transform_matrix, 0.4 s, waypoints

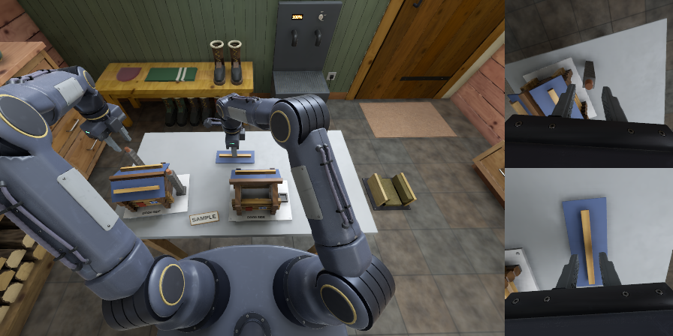R 558 60 52, 0 0 -100, 100 -2 0, 30. L 496 433 179, 0 1 -100, 94 -35 0, 40. Base. Camera 44 0 693, 55 -1 -83, -2 -100 0
right matrix: 0.025 1.000 -0.003 0.558 1.000 -0.025 0.002 0.060 0.002 -0.004 -1.000 0.052; gripper: 0.030
left matrix: 0.348 0.938 -0.003 0.496 0.938 -0.348 0.005 0.433 0.004 -0.005 -1.000 0.179; gripper: 0.040
base: 0.000 0.000 0.000

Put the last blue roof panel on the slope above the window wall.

right matrix: 0.025 1.000 -0.004 0.558 1.000 -0.025 0.003 0.060 0.003 -0.004 -1.000 0.022
